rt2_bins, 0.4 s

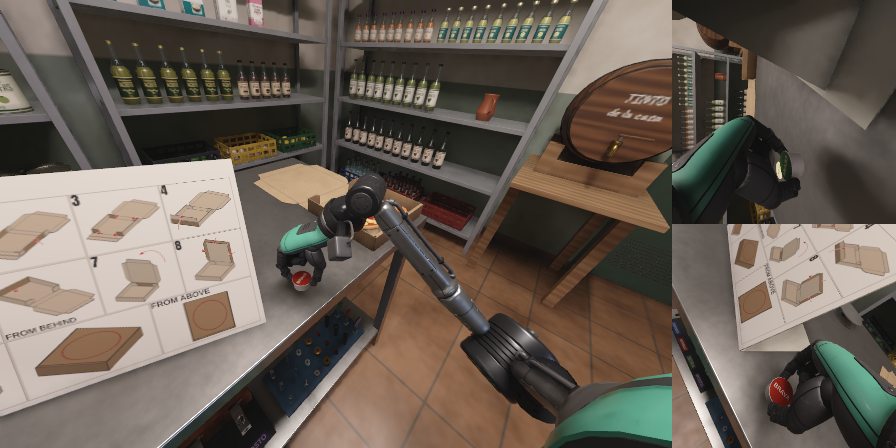R 471 -89 907, -1 -1 -100, 54 84 -1, 20, tips 15 22 124, 15 69 125, 6 45 63, -10 42 56, -22 42 51. L 666 404 917, 61 -2 -79, 4 100 0, 19, tips 16 -23 124, 15 -69 125, 6 -45 63, -10 -42 56, -22 -41 51. Base. Head -20 25. Camera 171 -31 1255, 76 -31 -58, -34 -94 6

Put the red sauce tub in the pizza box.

0 148 98 138 128 128 128 243 128 128 128 128 128 128 128 128 128 128 128 128 128 128 128 95 161 176 127 128 128 246 128 128 128 128 128 128 128 128 128 128 128 128 128 128 128 128 128 128 128 128
